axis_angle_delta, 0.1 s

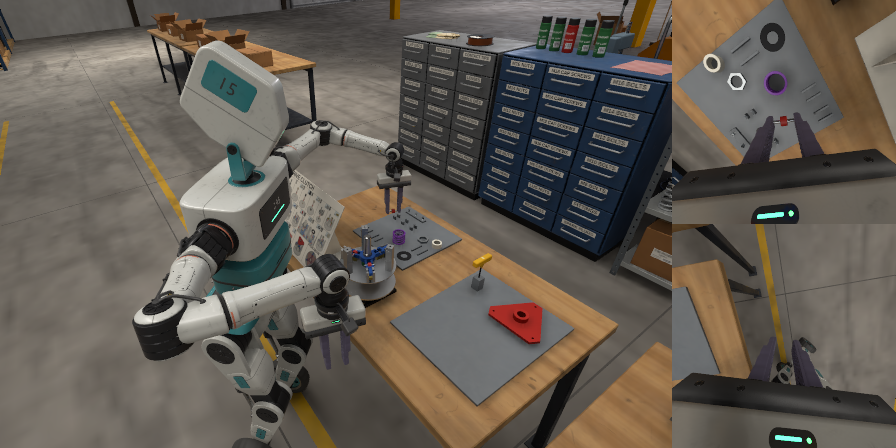R 399 -328 1028, 0 0 -100, -86 -50 0, 30. L 415 527 909, 1 1 -100, -92 -39 -1, 37. Base. Camera 579 -878 1789, -24 80 -56, 97 25 -5

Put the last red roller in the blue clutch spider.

right position: 0.0 0.0 0.0
left position: -0.2 -5.5 2.8; rotation: -0.05 0.04 -1.00 11.0; gripper: 2.6
base: 0.0 0.0 0.0
